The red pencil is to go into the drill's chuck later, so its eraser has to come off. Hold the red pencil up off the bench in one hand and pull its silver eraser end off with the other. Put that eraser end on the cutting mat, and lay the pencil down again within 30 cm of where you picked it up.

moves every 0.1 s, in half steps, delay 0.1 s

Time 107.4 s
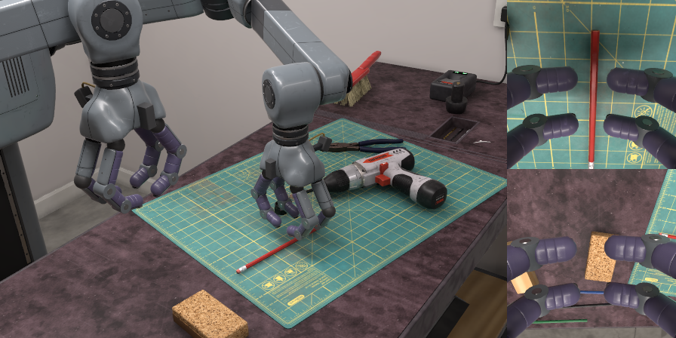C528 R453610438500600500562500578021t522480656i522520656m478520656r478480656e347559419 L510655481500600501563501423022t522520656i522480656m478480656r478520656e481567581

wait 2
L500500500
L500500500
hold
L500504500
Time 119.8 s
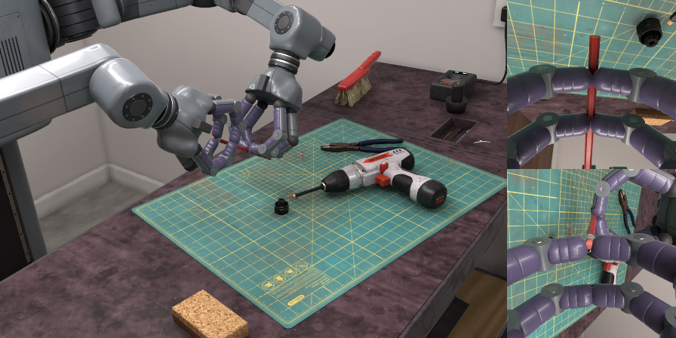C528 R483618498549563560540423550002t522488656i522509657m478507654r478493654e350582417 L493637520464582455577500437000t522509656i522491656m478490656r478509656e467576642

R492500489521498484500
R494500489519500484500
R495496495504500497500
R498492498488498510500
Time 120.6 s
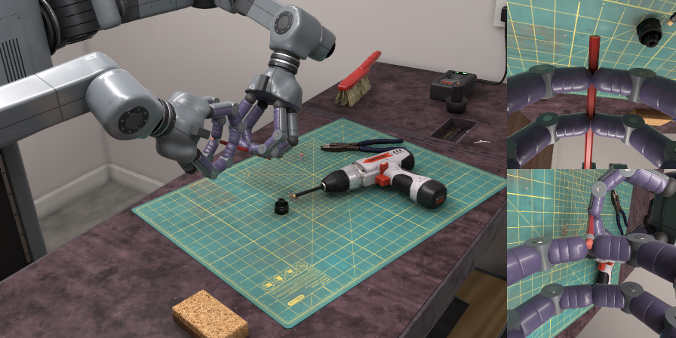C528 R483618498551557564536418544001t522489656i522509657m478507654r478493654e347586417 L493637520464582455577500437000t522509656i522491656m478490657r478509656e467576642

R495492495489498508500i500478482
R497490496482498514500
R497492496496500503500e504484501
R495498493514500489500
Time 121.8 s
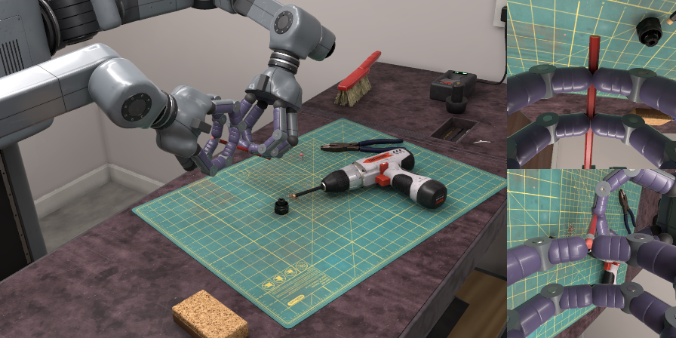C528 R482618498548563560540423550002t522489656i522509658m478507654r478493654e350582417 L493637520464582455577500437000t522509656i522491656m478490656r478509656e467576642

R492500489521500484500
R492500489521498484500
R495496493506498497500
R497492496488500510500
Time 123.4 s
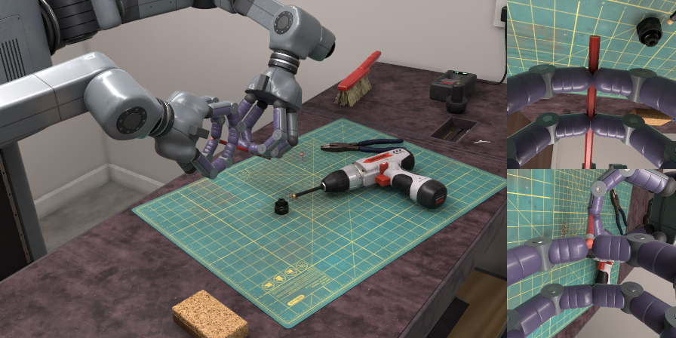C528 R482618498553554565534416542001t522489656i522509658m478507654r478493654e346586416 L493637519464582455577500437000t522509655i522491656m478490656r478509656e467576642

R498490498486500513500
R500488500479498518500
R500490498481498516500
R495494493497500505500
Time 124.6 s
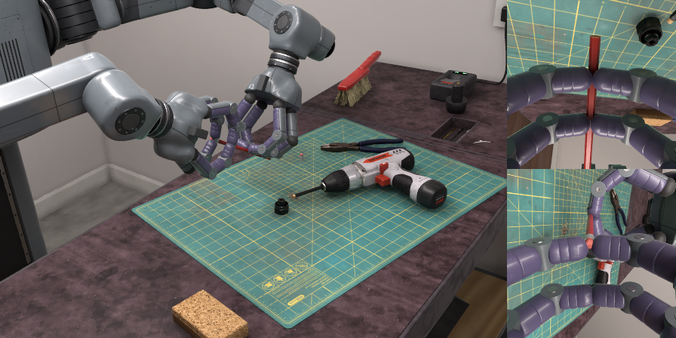C528 R482618498552557564536418545001t522489656i522509658m478507654r478493654e347585416 L493637520464582455577500437000t522509655i522491656m478490656r478509656e467576642

hold
R495492495491500508500
R497490496484500513500
R497492496496498503500
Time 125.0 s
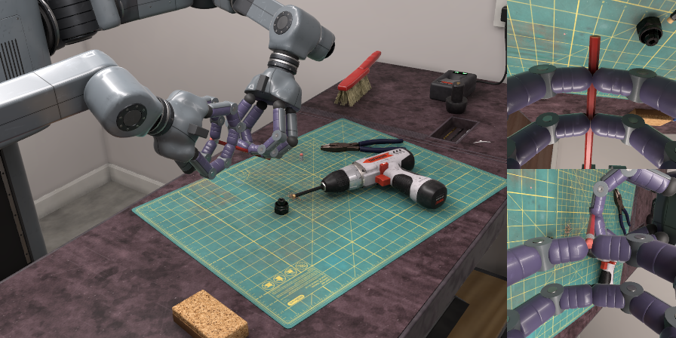C528 R482618497550560562538420547001t522489656i522509658m478507654r478493654e348583417 L493637519464582456577500437000t522509655i522491656m478490656r478509656e467576642

R495498493512498490500
R492500487521498484500
R491500485521500484500t500512494i499476479m500481489r500518489e466534494
R494496491506500497500
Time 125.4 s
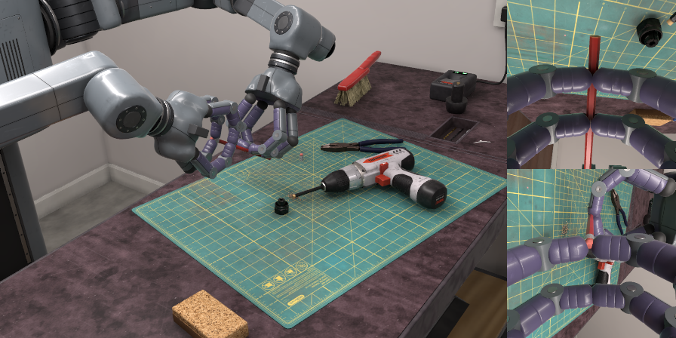C528 R482618498552555565534416543001t522489656i522509658m478507654r478493654e346587416 L493637519464582455577500437000t522509655i522491656m478490656r478509656e467576642

R498490498486498513500
R500490500479498518500 L508504509
R500490498481500516500
R498498498496500503500
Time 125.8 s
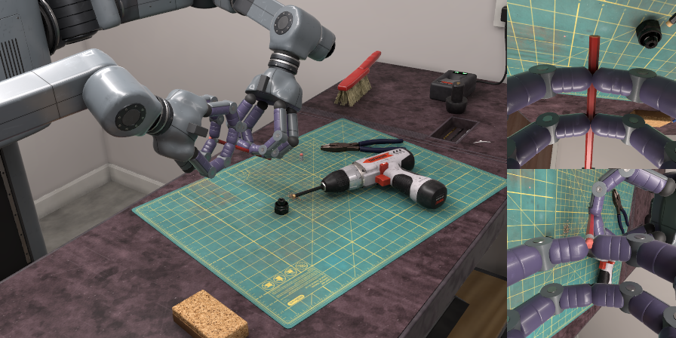C528 R482617497550560562538420547001t522489657i522509657m478506655r478493654e347583416 L494637520464582456578500437000t522509655i522491656m478490656r478509656e467576642

R495504497512498490500
R495506495521500484500
R497504496521500484500
R500502500504500497500e491502498
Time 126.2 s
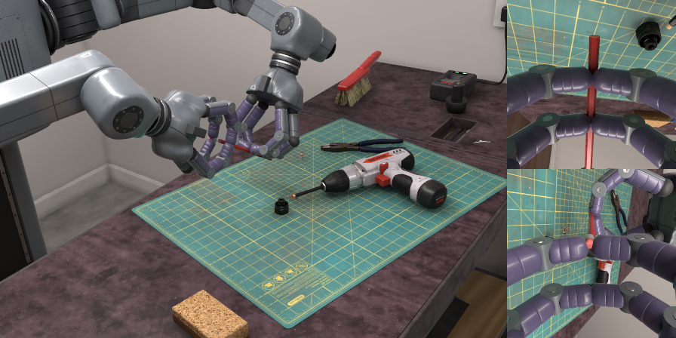C528 R481617496552555565534416543001t522489657i522509657m478506655r478493654e345586416 L494637520464582455578500437000t522509655i522491656m478490656r478509656e467576643

R503496504488500510500e516468501
R503494504487500508500
hold
Lr499479487
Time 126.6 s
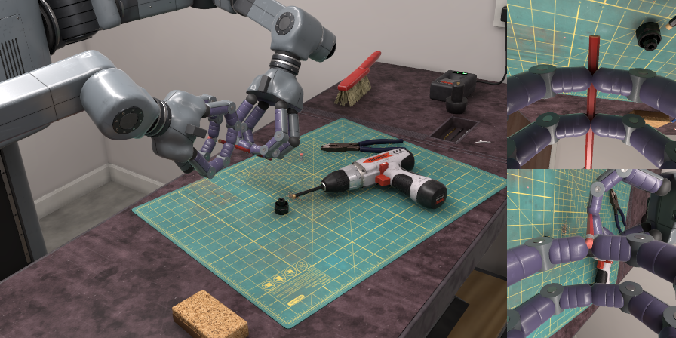C528 R482617497552557564535418545001t522489657i522509657m478506655r478493654e346584416 L494638520464582455578500438000t522509655i522491656m478490656r478509656e467576643

hold
hold
hold
R498498498
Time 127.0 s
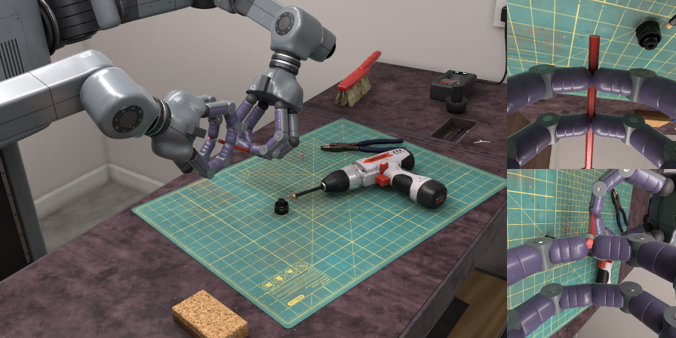C528 R481617496552557564536418545001t522489657i522509657m478506655r478493654e346584416 L494637520464582455578500437000t522509655i522491656m478490656r478509656e467576643

R493494493 L500500498
R487486484 L502500489504502497500
R483484483498500502500 L506498477509502492500
R480492493493500507500 L513498463514504487500
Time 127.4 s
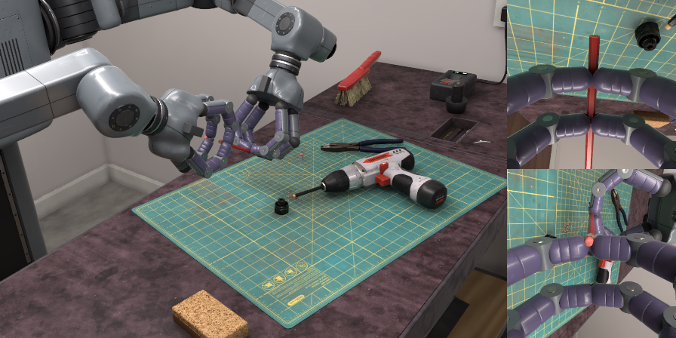C528 R480616495552557564536418545001t522489657i522509657m478506655r478493654e344584416 L494638519464582456578500437000t522509655i522491656m478490656r478509656e468576641

R477502508485498515500 L516498454521506482500
R472518526472498524500 L517498450526508477500
R468534535465500529500e543442514 L517498450528508474500e532456413
R465548539461500530500e557442522 L515498450527506472500
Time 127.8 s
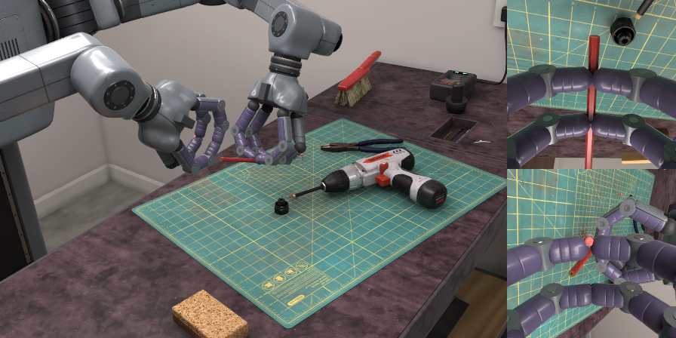C528 R474617496544570556544428554001t522489657i522509657m478506655r478493654e346578416 L498637510474592471575500434000t522509655i522491656m478490656r478509656e475570628

R465562541459500530500e566454528 L515498450527506472500
R465572541461500532500e574458537 L515502450525508473500
R465580541461500532500e582466546 L515512450522508478500
R465582541459500532500e587478553 L517520450515506483500
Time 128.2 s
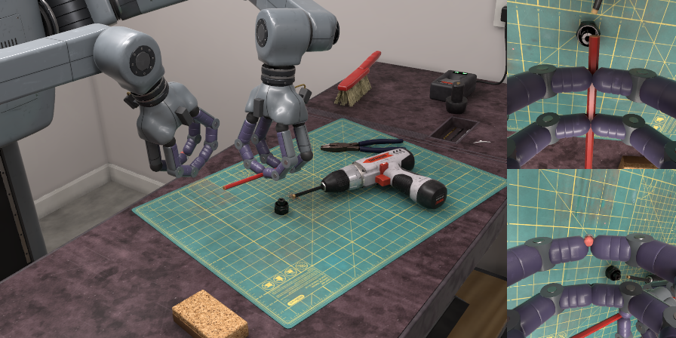C528 R466631504525591532557459571001t522489657i522509657m478506655r478493654e360567422 L502638500492599492571500429000t522509655i522491656m478490656r478509656e480561607

R467582541461500530500e589484561 L517530452508506488500
R474576533470500524500e576492559 L518540456503508495500
R480568524479500518500 L518546456500508498500
R490558512490500510500 L517546458498506498500
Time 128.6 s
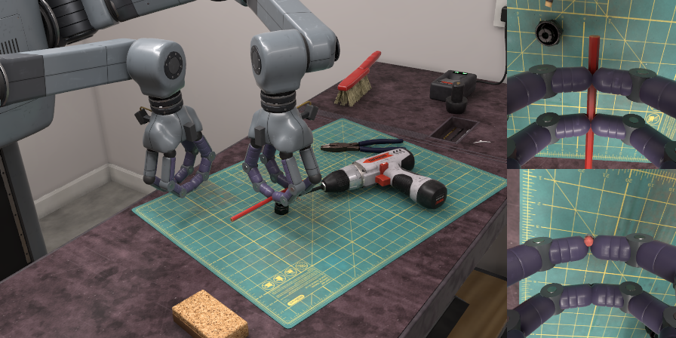C528 R458649511504600505562494578001t522489657i522509657m478506655r478493654e378564434 L506644490500600501567501426000t522509655i522491656m478490656r478509656e481560590

R496546503496500503500 L513544463498506498500
R498528498 L509540474
R498516502 L503534485500502500500
R500510502 L501522494
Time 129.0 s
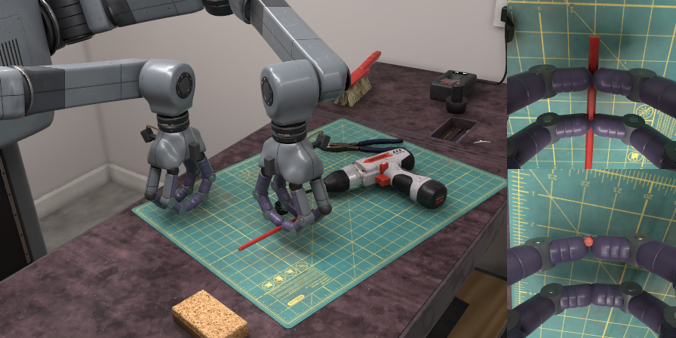C528 R457660512499600500563501578001t522489657i522509657m478506655r478493654e383567438 L510654482500600500564500423000t522509655i522491656m478490656r478509656e481565581

R500508502 L500514500
R500504500 L500506502498500498500
hold
L500498500
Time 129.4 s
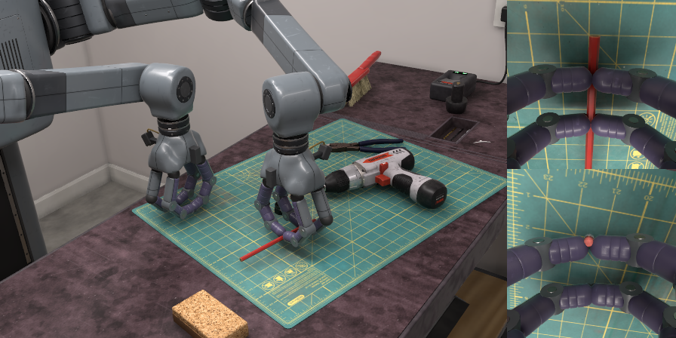C528 R457661513499600500562500578001t522489657i522509657m478506655r478493654e383568438 L510658481500600500563500423000t522509655i522491656m478490656r478509656e481567580

hold
Rt500509495i499481486m500486491r500515492
Rt500503498i500493495m500495497r500505497
Rt500499500i500501500m500501500r500499500
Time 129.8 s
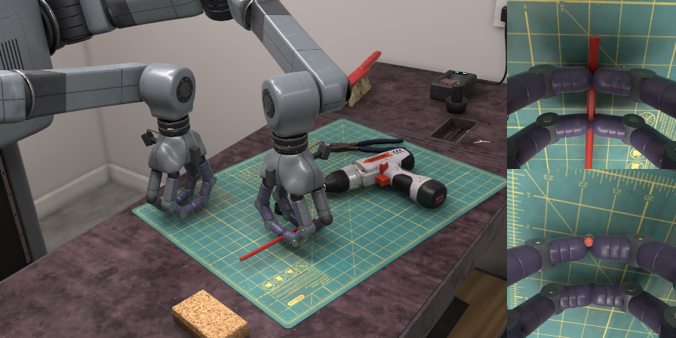C528 R457661513499600500562500578001t522489657i522509657m478506655r478493655e383568438 L510658481500600500563500423000t522509655i522491656m478490656r478509656e481567580

Rt500498500i500502500m500502500r500498500
Rt500496500i500504500m500502499r500497499
Rt500493500i500508500m500508500r500494500
Rt500492499i500510499m500511500r500490500 Lt501488493i499523482m499524480r499479487
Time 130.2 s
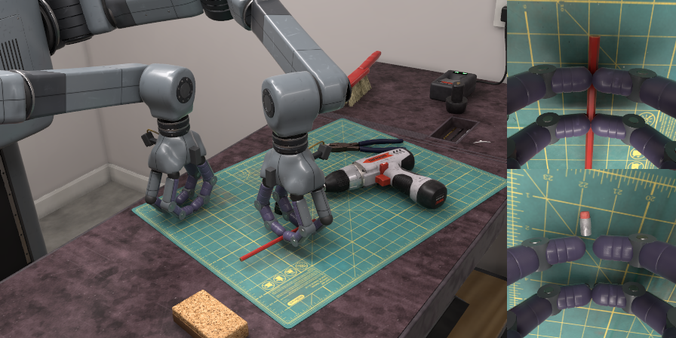C528 R457662513499600500562500578007t522486657i522512657m478509655r478490655e383568438 L510658481500600500563500423000t522509655i522491656m478490656r478509656e481567580

Rt500495499m500510501r500491501
hold
Rr500497501
hold
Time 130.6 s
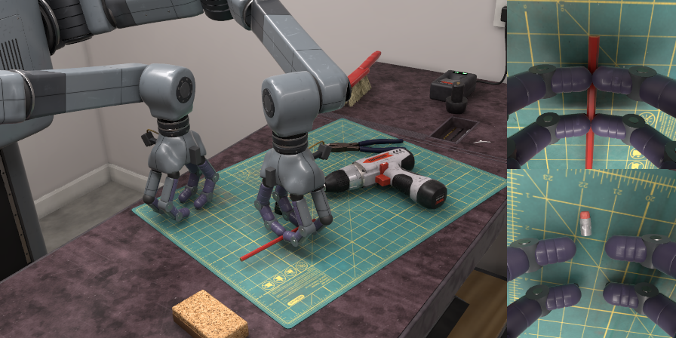C528 R457662513499600500562500578022t522479656i522521656m478519656r478481656e383568438 L510658481500600500563499423000t523509656i522491656m478490656r478510656e481567580

Rm500501500
R498498500
R498492500 L500502500
R500480500 L500504500
R500462500e496478501 L500508498
R500446500 L500510498
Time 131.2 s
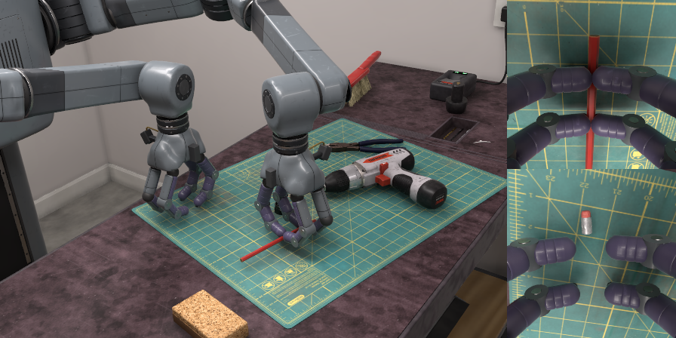C528 R457659513499600500563500578022t522479656i522521656m478520656r478480656e383567438 L510658481500600500563500423000t523509656i522491656m478490656r478510656e481567580

R500434500 L500512500
R498428500 L500514500502500500500
R500430500 L500512500
R500440500e492472501 L500508498
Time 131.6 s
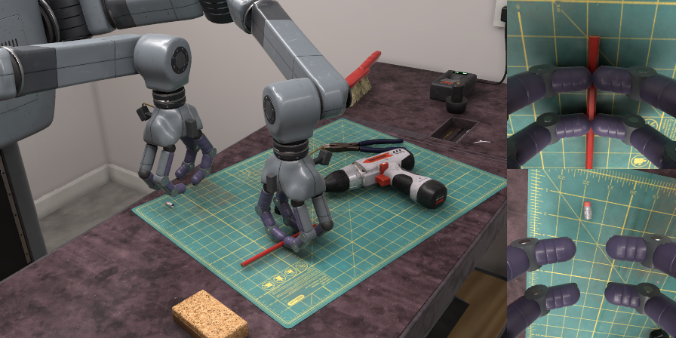C528 R456646513500600500562500578022t522479656i522521656m478520656r478480656e380562437 L510661481500600500563500423000t523509656i522491656m478490656r478510656e481568579

R500458500 L500506498
R500474500 L498504500
hold
R500498500
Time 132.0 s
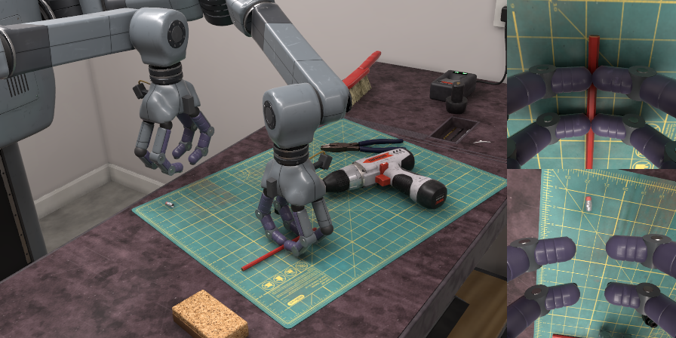C528 R457636513499600500562500578022t522479656i522521656m478520656r478480656e379557438 L510663480500600500563500423000t523509656i522491656m478490656r478510656e481569578

hold
hold
Lt500494496i500513492m500513491r500489494
Lt500499500i500501500m500501500r500499500
Lt500502500i500499500m500499500r500501500
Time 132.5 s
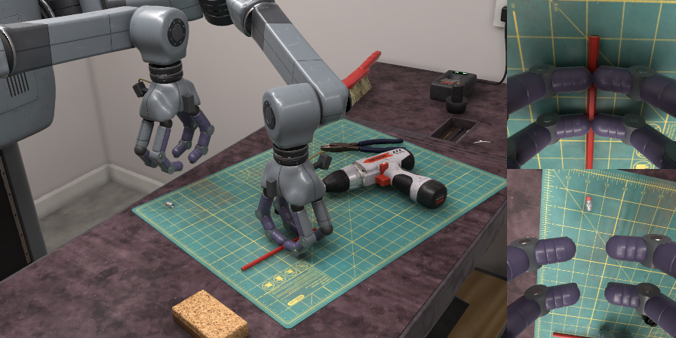C528 R457635513499600500562500578022t522479656i522521656m478520656r478480656e379557438 L510663480500600500563500423000t523510656i522491656m478490656r478510656e481569579

Lt500503500i500497500m500497500r500502500
Lt500504500i500496500m500496500r500504500
Lt500508500i500492500m500492500r500509500
Lt499508500i500491500m500491500r500509500
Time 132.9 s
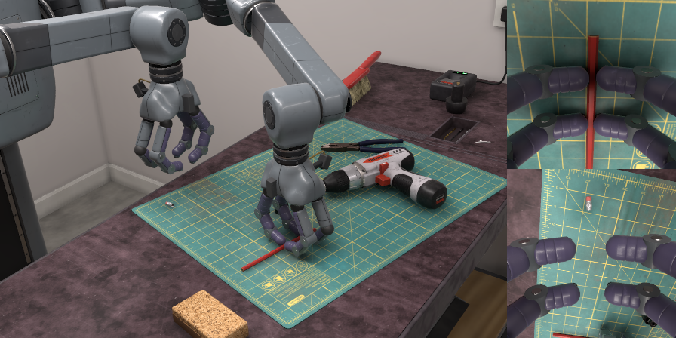C528 R457635513499600500562500578022t522479656i522521656m478520656r478480656e379557438 L510663480500600500563500423007t523513656i522487656m478487656r478512656e481569579

Lr500508500
Lr500504500
Lm500499500r500501500
hold
hold
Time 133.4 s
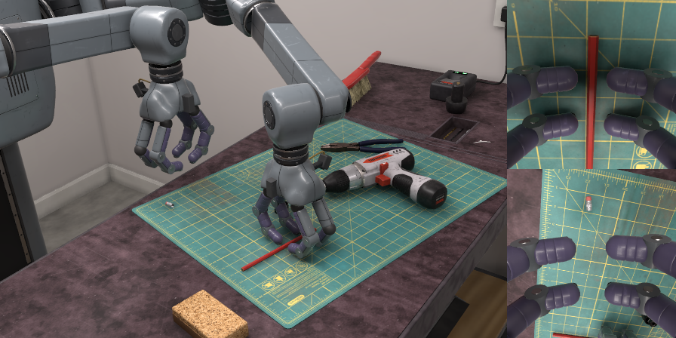C528 R457635513499600500562500578022t522479656i522521656m478520656r478480656e379557438 L510663480500600500563500423022t522521656i522479656m478479656r478521656e481569579

L500494500
L500486500
L500472500
L500456500
L500438500
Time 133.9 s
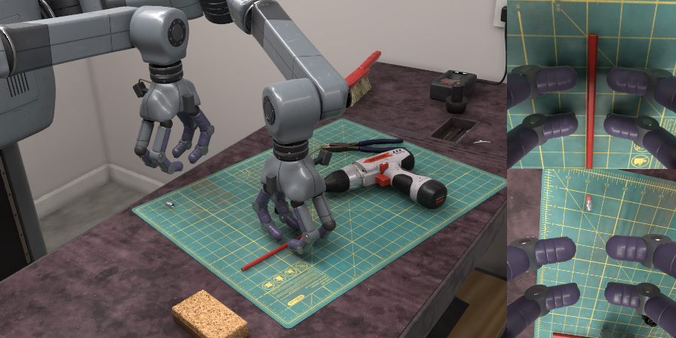C528 R457635513499600500562500578022t522479656i522521656m478520656r478480656e379557438 L510660480500600500563500423022t522521656i522479656m478479656r478521656e481568579

L500426500
L500426500e495468505
L498436500e494470503
L498450500
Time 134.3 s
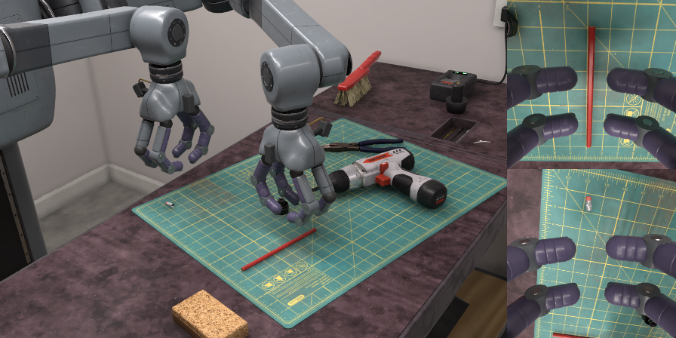C528 R457635513499600500562500578022t522479656i522521656m478520656r478480656e379557438 L510645480500600500563500423022t522521656i522479656m478479656r478521656e481562581

L500468500500500502500
L502482500
hold
hold
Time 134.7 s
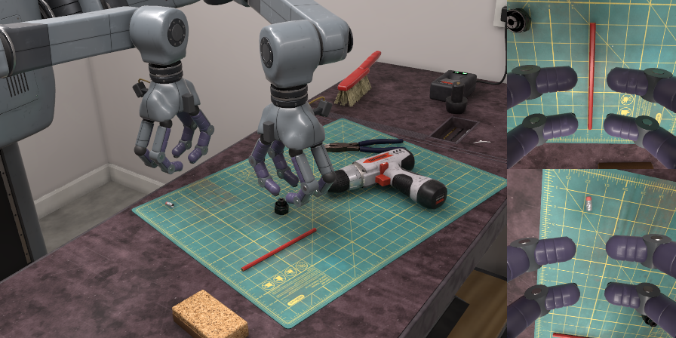C528 R457635513499600500562500578022t522479656i522521656m478520656r478480656e379557438 L510637480500600500563500423022t522521656i522479656m478479656r478521656e480559581

hold
hold
hold
hold
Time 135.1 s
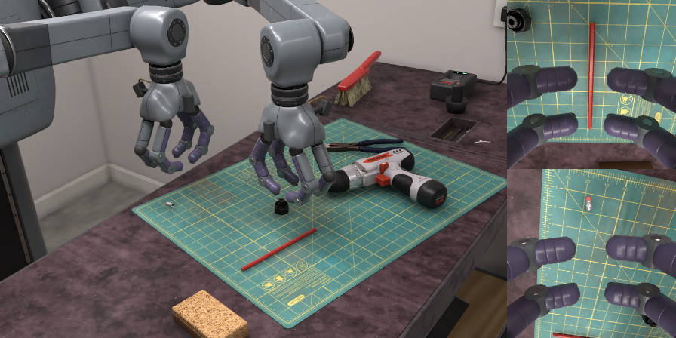C528 R457635513499600500562500578022t522479656i522521656m478520656r478480656e379557438 L510636480500600500563500423022t522521656i522479656m478479656r478521656e480559581

hold
hold
hold
hold
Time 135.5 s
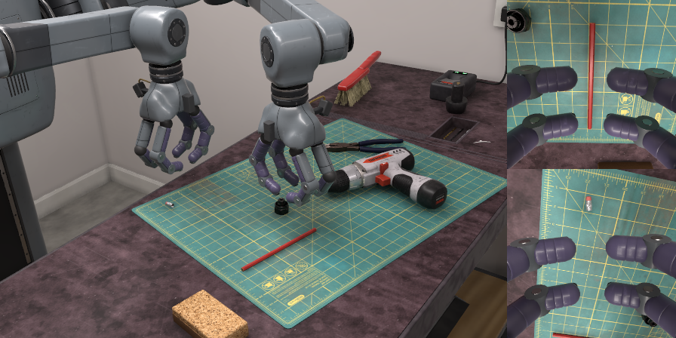C528 R457635513499600500562500578022t522479656i522521656m478520656r478480656e379557438 L510637480500600500563500423022t522521656i522479656m478479656r478521656e480559581

done
